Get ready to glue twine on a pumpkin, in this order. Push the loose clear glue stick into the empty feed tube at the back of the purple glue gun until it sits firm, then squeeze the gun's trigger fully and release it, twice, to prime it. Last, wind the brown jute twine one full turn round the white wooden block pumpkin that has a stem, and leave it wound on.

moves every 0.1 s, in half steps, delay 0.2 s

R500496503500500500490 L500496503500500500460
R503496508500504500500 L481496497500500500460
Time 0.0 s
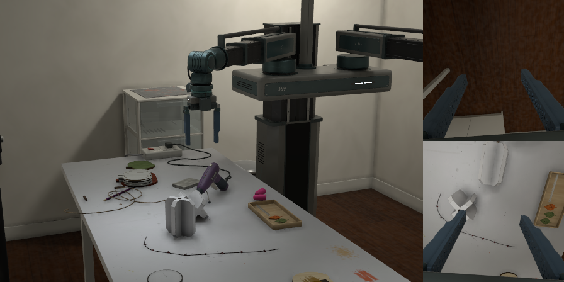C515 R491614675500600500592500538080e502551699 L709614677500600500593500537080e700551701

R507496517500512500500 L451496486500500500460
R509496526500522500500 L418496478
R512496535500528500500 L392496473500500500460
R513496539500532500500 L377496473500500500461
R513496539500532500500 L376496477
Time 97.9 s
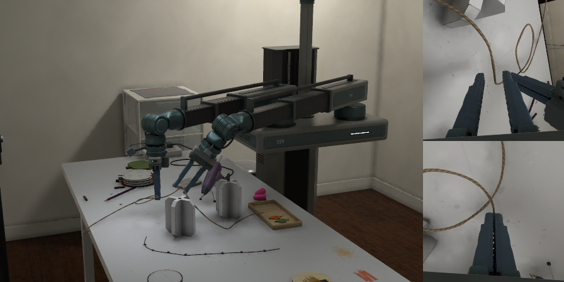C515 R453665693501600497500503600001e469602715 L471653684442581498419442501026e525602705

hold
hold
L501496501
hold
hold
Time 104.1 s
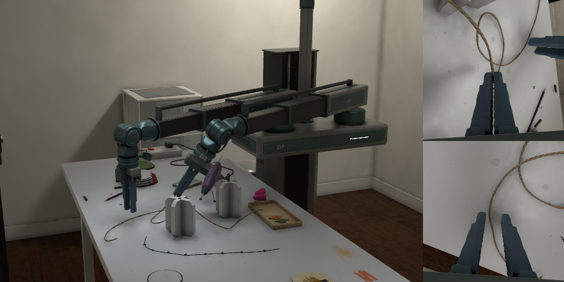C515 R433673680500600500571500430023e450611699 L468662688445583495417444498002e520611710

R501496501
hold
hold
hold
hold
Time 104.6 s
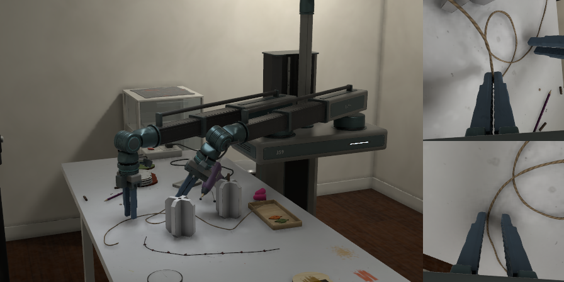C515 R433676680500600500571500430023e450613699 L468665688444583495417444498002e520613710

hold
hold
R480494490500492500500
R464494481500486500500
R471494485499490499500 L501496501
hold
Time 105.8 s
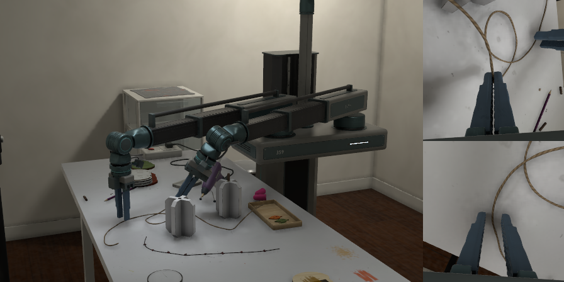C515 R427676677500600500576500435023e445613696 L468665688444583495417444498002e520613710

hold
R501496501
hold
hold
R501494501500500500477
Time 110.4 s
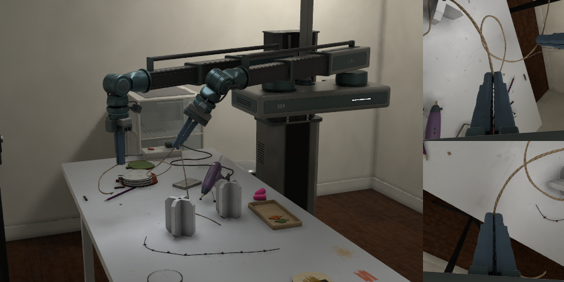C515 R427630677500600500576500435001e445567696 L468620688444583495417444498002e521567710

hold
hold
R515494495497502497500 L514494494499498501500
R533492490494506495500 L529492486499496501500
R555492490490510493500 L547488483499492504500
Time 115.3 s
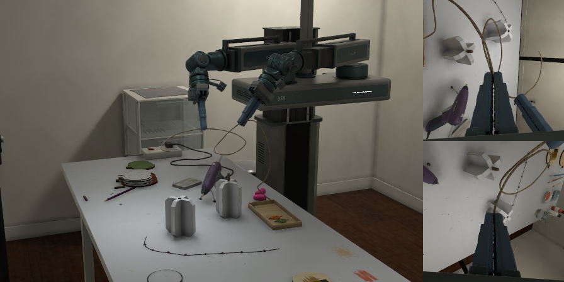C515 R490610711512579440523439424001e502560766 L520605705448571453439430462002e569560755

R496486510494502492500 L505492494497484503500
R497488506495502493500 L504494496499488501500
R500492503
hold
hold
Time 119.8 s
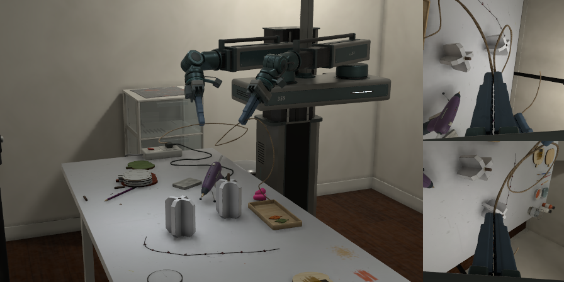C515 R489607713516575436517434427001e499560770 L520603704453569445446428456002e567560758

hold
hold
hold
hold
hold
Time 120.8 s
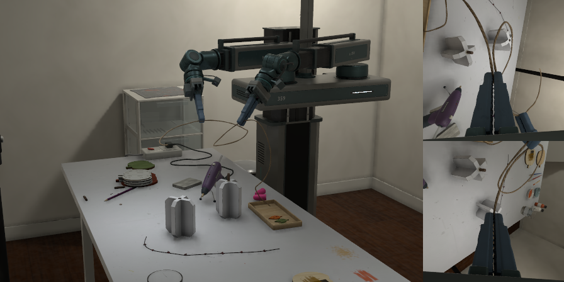C515 R489604714519570431516428432001e498560773 L519605707451572450447430452002e566560757

L501498501
hold
R501500501 L501500501
R501510501e500512500 L501510501e500512500
R501524501e500528500 L501524501e500528500
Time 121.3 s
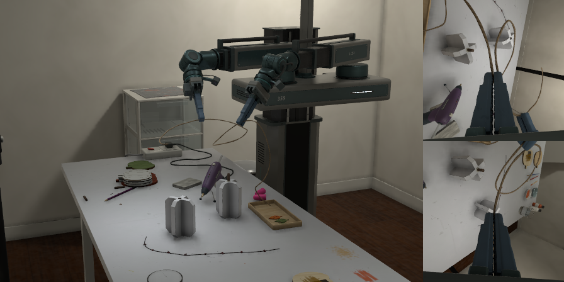C515 R489604714520569431516428432001e498560773 L519605707452572450447431451002e566560757

R501538501e501538499 L501538501e499538499
R501548501e501544496 L501548501e497544497
R501554501e501544493 L501554501e495544493
R501552501e501544496 L501552501e497544495
R501548501e500544497 L501550501e497544497
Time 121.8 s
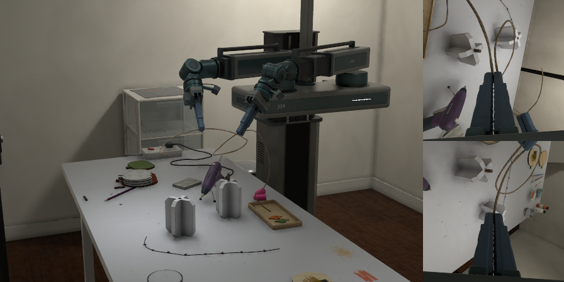C515 R489615714519571432516429431001e498570772 L519616707452573451446432451002e565570757

R501548501e501544499 L503548503e499544499
R501548501e501544499 L501548501e499544499
R501546501e500544500 L501548501e500544497
R501546501e500544500 L501546501e500544497
R501540501e500544503 L501540501e503544503
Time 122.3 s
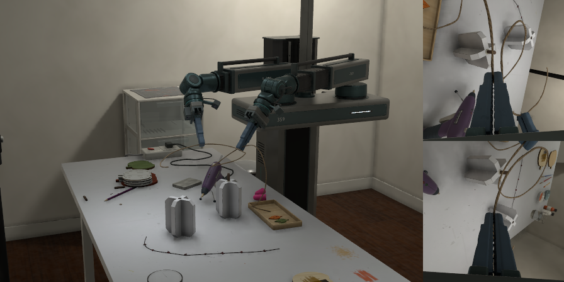C515 R489627714519571432516429431001e498583772 L519629707453573451446432451002e565583756

R501526501e499536504 L503528500e504536504
R501510501e500518503 Le503518503
L501498501
hold
hold
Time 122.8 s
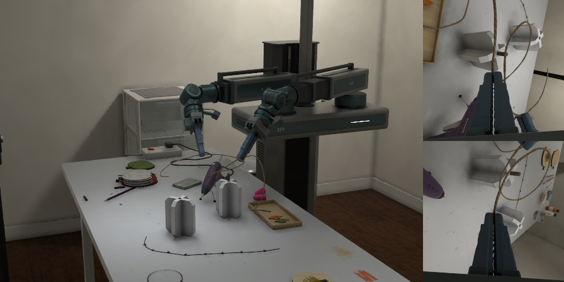C515 R489634714520569431516428432001e498590773 L519635707452572450447431452002e566590757

hold
hold
hold
hold
hold
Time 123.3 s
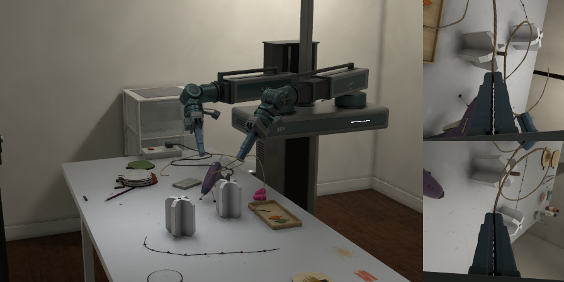C515 R489634714520569431516428432001e498590773 L519635707452572450447431451002e566590757

hold
hold
R501502501e500506500 L501502501e500506500
R501516501e500518500 L501516501e500518500
R501532501e500534500 L501532501e499534499
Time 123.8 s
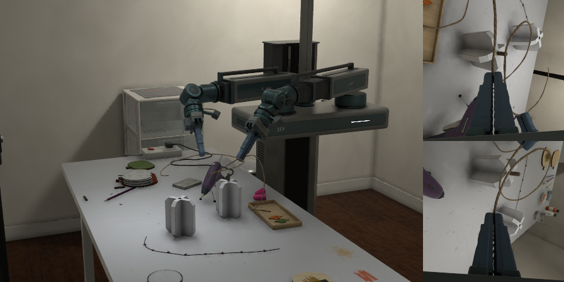C515 R489634714520570431516428432001e498590773 L519635707452572450447431451002e566590757

R501546501e500542497 L501546501e497542497
R501554501e501544496 L501554501e495544493
R501552501e501544496 L501554501e495544493
R501548501e500544497 L501548501e497544497
R501546501e500544500 L501548501e499544499
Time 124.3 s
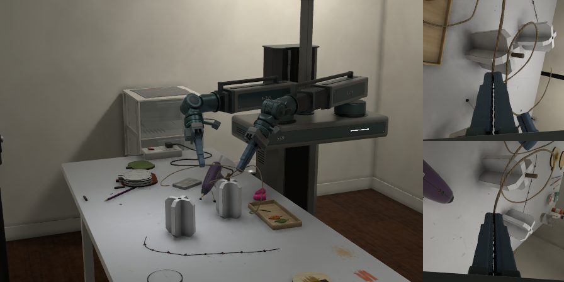C515 R489646714519571432516429431001e498601772 L519647707453573451446432451002e565601756

R501546501e500544500 L501546501e499544499
R501538501e500544503 L500538500e501544501
R501522501e499532504 L501524501e504532504
hold
R501496501
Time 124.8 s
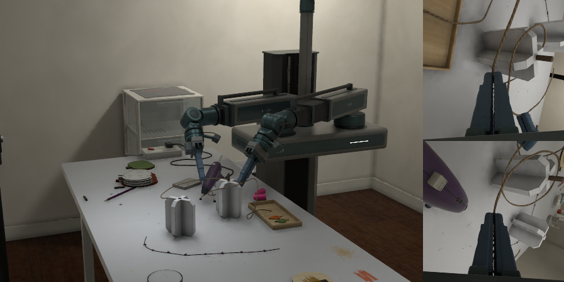C515 R489656714520570431516428432001e498611773 L519658707452572450446431451002e565611757

hold
hold
hold
hold
hold
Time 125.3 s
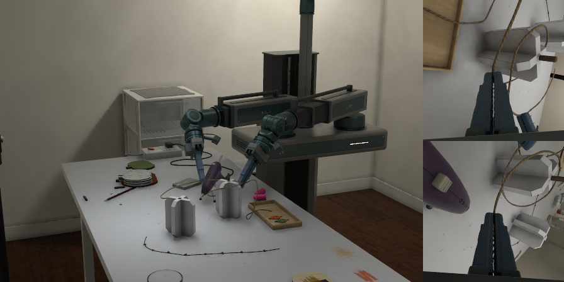C515 R489657714520569431516428432001e498613773 L519658707452572450447431451002e566613757

hold
R500498497500500503500 L501498501501500501500
R501500493500500506500 L501500501506502503500
R499502489500500508500 L501504501510502504500
R499502486501498511500 L501504501512500505500
R499502483499498513500 L501504501514500505500
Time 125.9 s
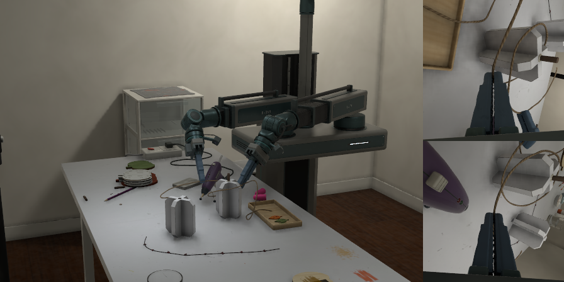C515 R489657713517570431519429432001e499613772 L519659707450573454447432449002e566613755

R499502483499500513500 L501504501514502505500
R498500487501500511500 L501504501512502505500
R500500492 L503500503509502502500
R501498496500500503500 L503498503504500501500
L501498501
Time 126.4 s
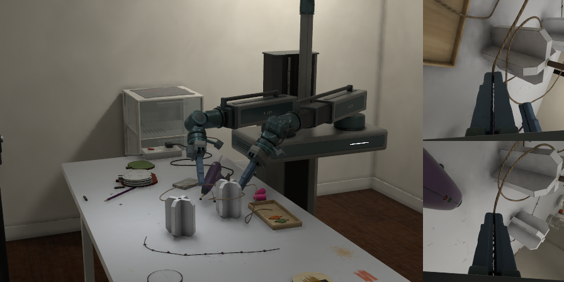C515 R488658709511572432526432432001e501613768 L519661707447576463449436442002e568613750

hold
hold
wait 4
R499500499501500501500 L504498498501504501500
R496502496 L505500497504508501500
R494506492504502501500 L508502494504512501500
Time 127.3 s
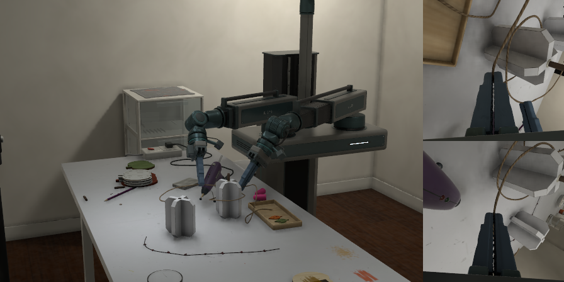C515 R488658708510573432527432432001e502613768 L519661707446576464449437442002e568613750

R492508490507502501500 L510502492507514501500
R492508490509502502500 L512502489508516500500
R492508490509502502500 L514500491508516500500
R492506490507502501500 L512500492507516501500
R492506490507502501500 L512500492507518501500
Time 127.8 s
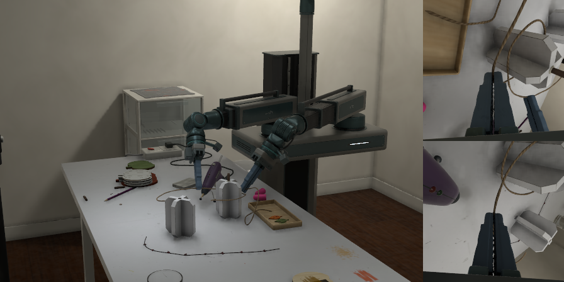C515 R486661705508577437526437427001e500613763 L522662704442578476442440445002e572613740

R492508490509502502500 L511502491508518500500
R492506490509502502500 L511500491508516500500
R494504492 L510498495506512500500
R497502495504500501500 L508498497503510500500
R499500499
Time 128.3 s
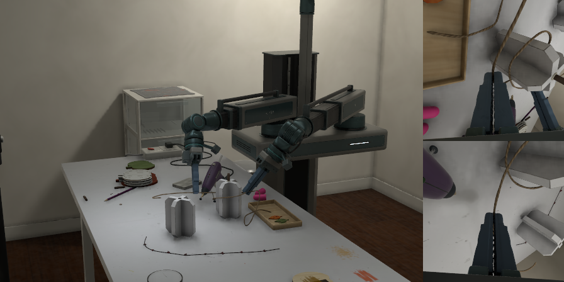C515 R484664703506581441526442423001e498613758 L524663702440579490434444450002e575613730

hold
hold
hold
hold
hold
hold
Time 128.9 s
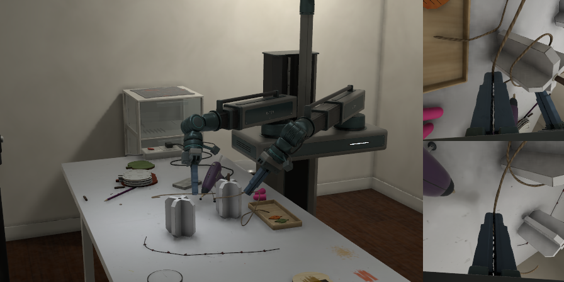C515 R483664702506582442526443422001e498613757 L525663702440579492433444452002e576613729

hold
R501496501500500500525
hold
hold
hold
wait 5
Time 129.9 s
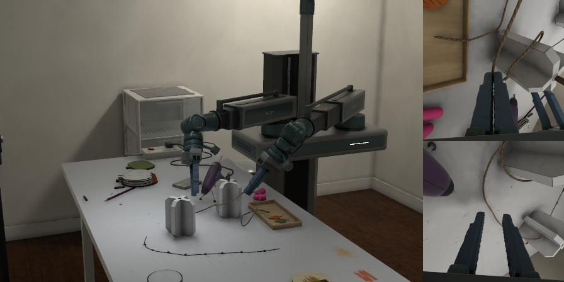C515 R483664702506582442526443422026e498613757 L525663702440579492433444452002e576613729

hold
L501498501500500500516
hold
hold
hold
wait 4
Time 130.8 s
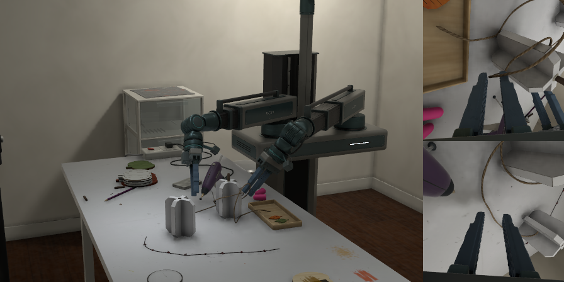C515 R483664702506582442526443422026e498613757 L525663702440579492433444451018e576613729

R501494501 L501494501
R501482501e499484499 L501482501e500484497
R501464501e499468499 L501464501e500468497
R501452501e499458499 L501454501e500458497
R501452501e499456499 L501454501e499456499
R500464500e499468499 L501466501e499468499
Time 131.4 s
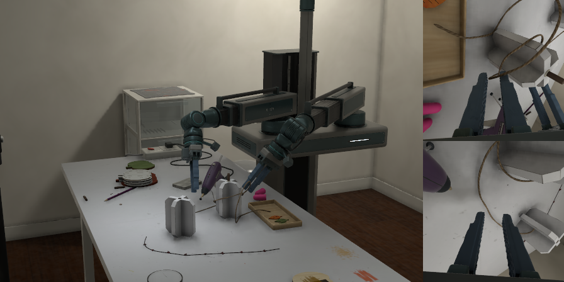C515 R483658702506582442526443422026e498607757 L525657702440579492433444451018e576607729

Re499484499 L501482501e499484499
R501494501
hold
hold
hold
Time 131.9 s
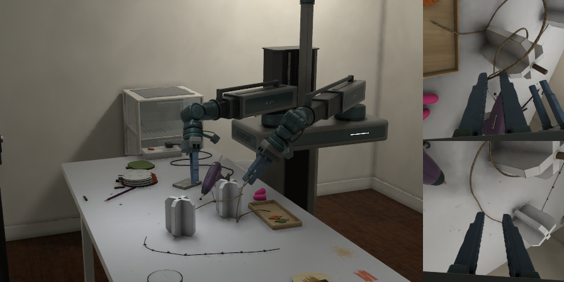C515 R483654702506582442526443422026e498603757 L525653702440579492433444451018e576603728

hold
hold
hold
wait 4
R501490501e499492499 L499490501e497492497
R501476501e499478499 L499476501e497478497
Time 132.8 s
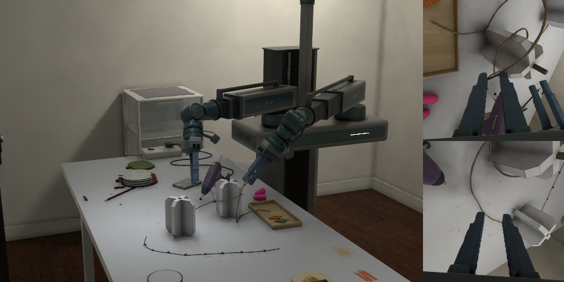C515 R483654702506582442526443422026e498603757 L525653702440579492433444451018e576603728

R500462503e499466499 L501462501e499466499
R500458503e499462499 L503460503e500462497
R501468501e499472499 L501470501e500472497
L501486501
hold
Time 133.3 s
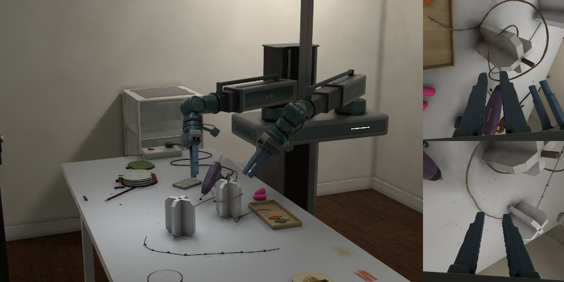C515 R483647702506582442526443422026e498595757 L525645702440579492433444451018e576595728

hold
hold
hold
hold
hold
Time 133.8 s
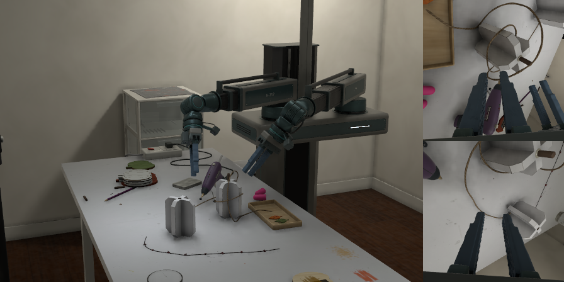C515 R483647702506582442526443422026e498595757 L525645702440579492433444451018e576595729

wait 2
R501494501 L501494501
R501486501e499488499 L501486501e499488499
R501470501e499474499 L501472501e499474499
R501456501e499462501 L500456503e500462497
R500444503e499456504 L500444503e503456500
R500438503e499456507 L501440501e506456500
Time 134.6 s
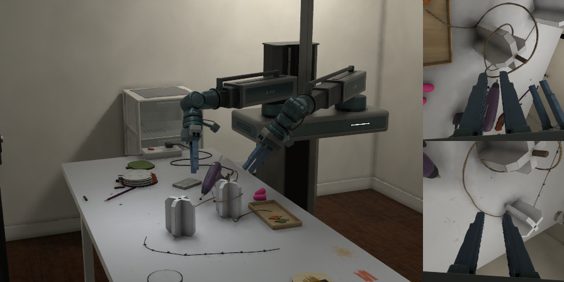C515 R483642702506581442526443422026e498590757 L525640702440579492433444451018e576590729

R501442501e499456504 L501442501501500499500e504456498
R501444501e499456501 L501444501e501456499
R501444501e499456501 L501444501e500456500
R501446501e500456500 L501446501e500456500
R501450501e500456497 L501452501e496456499
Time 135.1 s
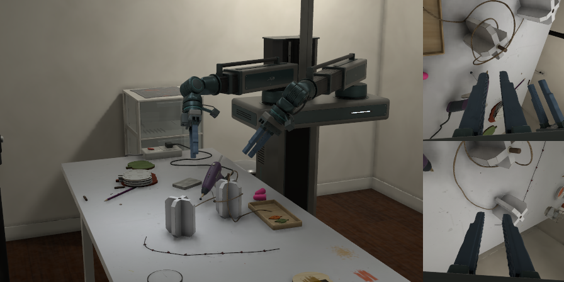C515 R483630702506580441526442423026e498580757 L525628702438578492434443451018e576580728

R501460501e498458493 L501462501e491458498
R501478501e500476494 L500478503e493476499
hold
R501498501
hold
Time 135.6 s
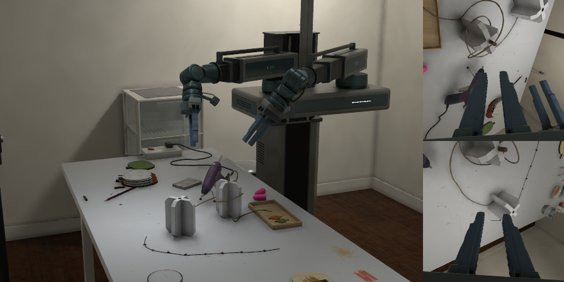C515 R483621702506582443526443422026e498570757 L525620702440579493433444451018e576570728

hold
R518504495506482511491 L522494496497498503500
R538512488511460523500 L543490491495496503500
R554516484513440533500 L563488487492494506500
R561520483516428539500 L576486485492494506500
R564520482518422540500 L581484487490492508500
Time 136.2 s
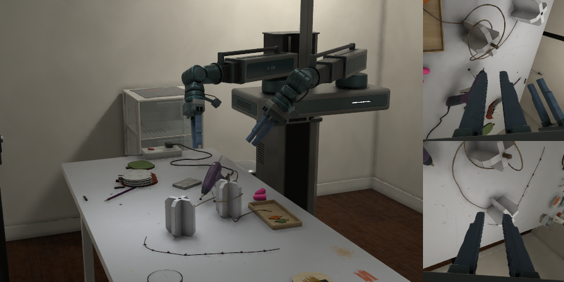C515 R488623700507585448547451427019e502570751 L531619700438578489435442451018e583570730

R564518485518420540500 L580484489490492508500
R562516488516420539500 L580484491489492506500
R559514488516418536500 L580484491489492506500
R558512490517418534500 L583484494489490506500
R556510491519418533500 L582484496488490505500
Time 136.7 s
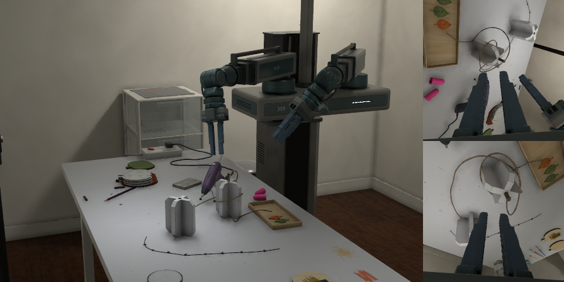C515 R505629695505594468597488479017e517570737 L552615696435572478442434453018e604570734

R558506493519416533500 L584484500488490505500
R555502493519418530500 L581484503489490503500
R554500494520418529500 L582484504489490503500
R552498493520418529500 L581482506487490502500
R552494493523418529500 L580482510486490504500
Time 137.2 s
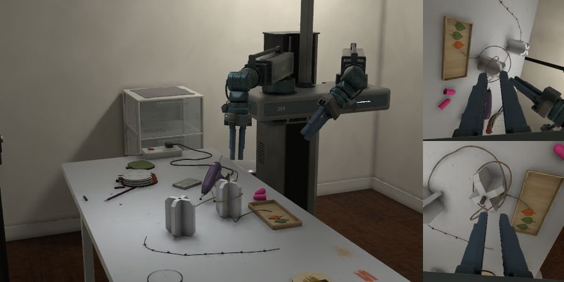C515 R521632693493599485583514554017e534570726 L574612695434567465449426455018e623570743

R551492494523416529500 L580482513487488502500
R552488493524416527500 L581482514487488502500
R549486496525422526500 L577482516486490501500
R542486495522436523500 L563484514489490501500
R530488497516454515500 L543488512492492500500
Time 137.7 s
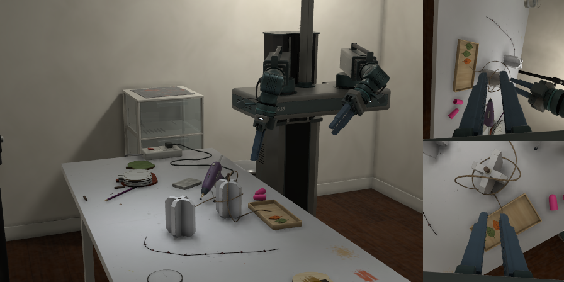C515 R535630690474596494516510598017e555570720 L597608698437560451456420459018e639570755

R514494499509476508500 L523494507
R504496501
hold
hold
hold
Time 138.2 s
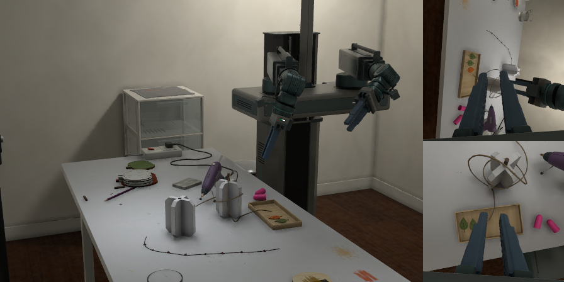C515 R540629689466594496487500599017e561570718 L605606699439557445458418462018e643570759

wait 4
R500496503491522498500 L500496503
R502496504484548497500
R503496503476570497500
R503498503470584497500
R503498503470588497500
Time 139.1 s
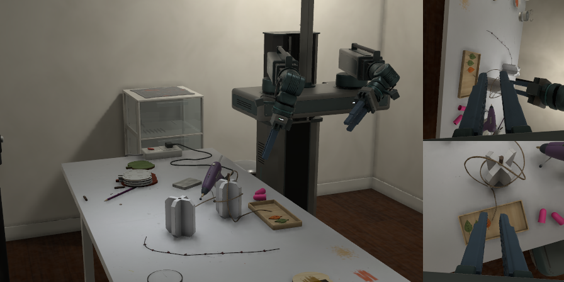C515 R540629690466594496511508599017e561570718 L605606699439557445458418462018e643570759

R503498503470590497500
R501498501469592499500
R503498503467592498500
R503498503467592498500
R502498504469590499500
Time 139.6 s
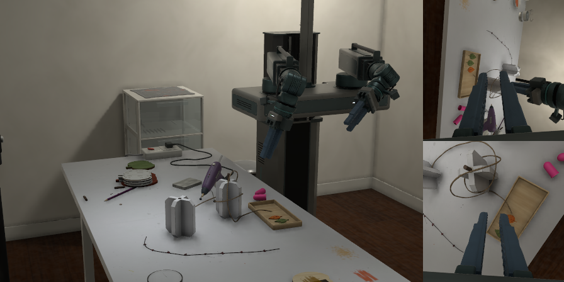C515 R541629690466594498580530552017e561570717 L605606699439557445458418462018e643570759

R503498503469590499500
R503498503469592499500
R503496503469592499500
R503496503469590499500
R502496504469592499500
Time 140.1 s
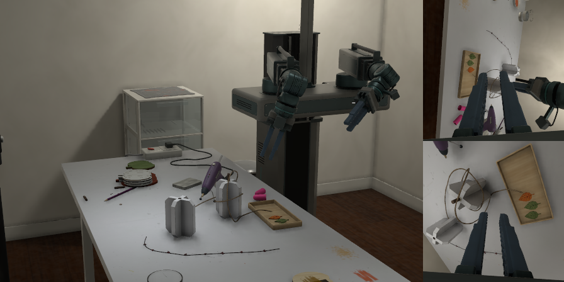C515 R541629690466594499588532466017e562570717 L605606699439557445458418462018e643570759

R502496504469592499500
R501496501467592500500
R501496501467588500500
R503496503473574500500
R502496504482552500500
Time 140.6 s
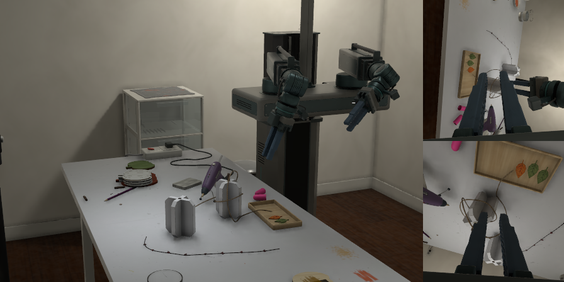C515 R542629690465594501529511405017e563570716 L605606699439557445458418462018e643570759

R500496503490528499500
hold
hold
R501498501 L499498501
R501504501 L499504501
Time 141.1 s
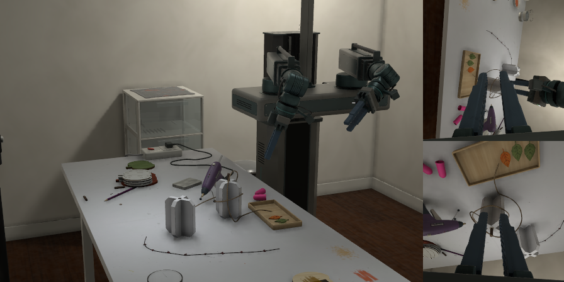C515 R542629690466594501497500400017e563570716 L605606699439557445458418462018e643570759

R500514503e500518497 L500516503e500518500
R500528503e500532500 L500530503e500532500
R500540503e499540499 L500540503e500540500
R500550500e496544499 L501550501e497544497
R500556500e494544497 L501556501e496544496
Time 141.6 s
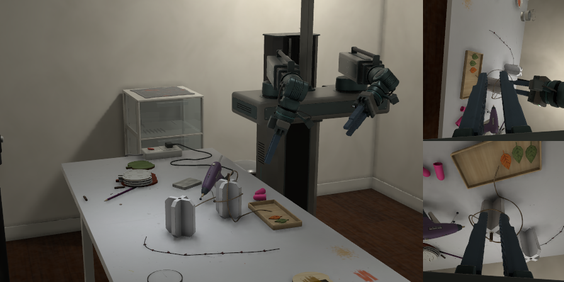C515 R542635691466594501497500400017e562576716 L604612699439557445457418462018e642576759

R500554503e496544499 L500552503e497544497
R500550503e500544500 L500548503e499544499
R500552503e499544499 L500548503e499544499
R501550501e500544497 L500546503e500544500
R501550501e500544497 L500546503e500544500
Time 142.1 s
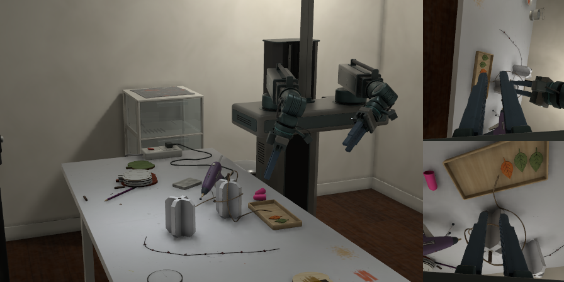C515 R542648691467595501497500400017e562589716 L605626699440559446456419461018e642589759

R501550501e500544497 L501546501e499544499
R499552501e499544499 L500548500e499544499
R499550501e499544499 L500546503e499544499
R500550503e501544499 L500546503e500544500
R501544501e504544498 L501540501e501544501
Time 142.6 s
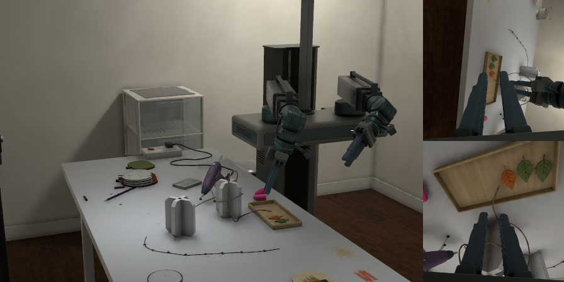C515 R542661690467595501497500400017e562601716 L604638699440559446457419461018e642601759

R501532501e505538497 L501530501e501538501
R500518503e504522498 L500516503e501522501
R500502503
hold
hold
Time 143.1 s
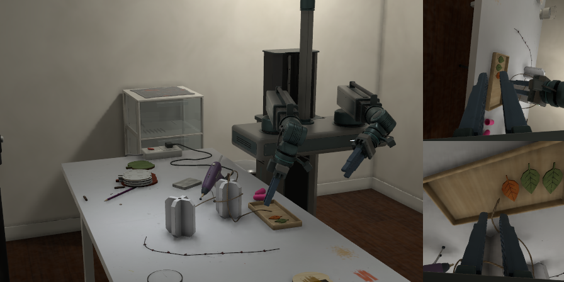C515 R542668691466594501497500400017e563609716 L604645699439557445458418462018e643609759

hold
R499496499
hold
R499496499
hold
hold
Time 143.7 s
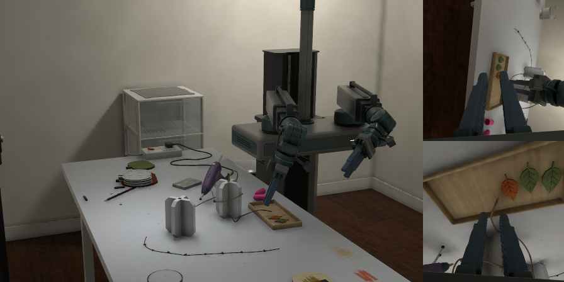C515 R542668690466594501497500400017e562609715 L604645699439557445458418462018e643609759

hold
R500502503 L501502501
R500514503e499518499 L500514500e500518500
R501530501e500532497 L499530501e500532500
R500536500e500538497 L500536503e499538501
R500528500e500532497 L501530501e500532500
